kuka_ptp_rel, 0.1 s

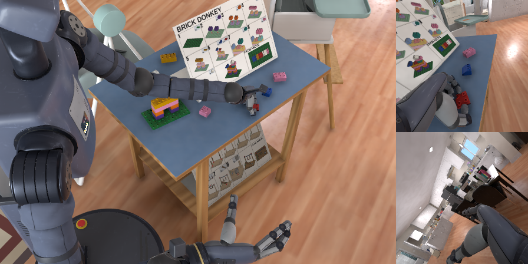R joints -4 24 31 131 65 -48 73, 494 -319 1153, 60 80 7, 80 -60 -5, 96, tips 15 -12 123, 21 106 124, 4 106 125, -13 107 122, -28 104 102. L joints 30 15 -19 56 -17 -62 102, 659 359 717, 36 -9 -93, -25 -97 0, 17, tips 18 -23 107, 18 -65 108, 6 -44 72, -10 -41 64, -21 -40 58. Torso joints 718. Base. Camera 330 -738 1936, 6 63 -77, 99 -11 -1

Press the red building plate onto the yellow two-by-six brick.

R: PTP_REL {A1 -0.16, A2 0.01, A3 0.22, A4 0.06, A5 0.26, A6 0.02, A7 -0.10}
L: PTP_REL {A1 -0.71, A2 0.30, A3 0.59, A4 2.91, A5 0.10, A6 -2.40, A7 -0.18}
L: GRIP(0.9)
L: SET_thumb({thumb_x -0.5, thumb_y -1.8, thumb_z -0.6})
L: SET_index({index_x 0.0, index_y 2.9, index_z -0.8})
L: SET_middle({middle_x 0.0, middle_y -0.1, middle_z -1.6})
L: SET_ring({ring_x 0.0, ring_y -0.1, ring_z -1.6})
